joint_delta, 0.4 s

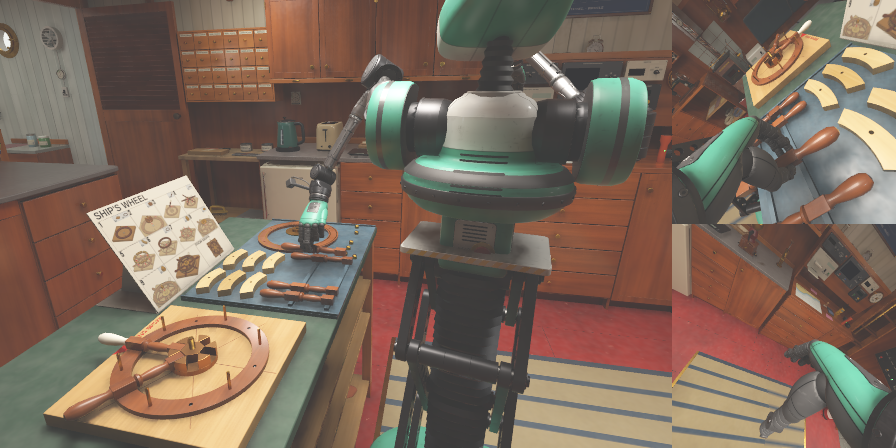R joints 91 0 -47 61 36 -101 41, 596 13 471, 0 0 -100, 100 0 0, 96, tips 15 -12 123, 21 106 124, 4 106 125, -13 107 122, -28 104 102. L joints 119 16 136 122 19 34 -56, 83 478 93, 0 1 -100, 99 16 0, 14, tips 15 -31 124, 24 -61 126, 6 -61 126, -10 -42 56, -22 -41 51. Torso joints 375. Base. Camera -876 -70 558, 85 40 -34, 42 -91 -2

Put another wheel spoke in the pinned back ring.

R500500500501500500500500 L543589388610398278330486t502481494i498510497m499510496r499498499l501501501 B500500500
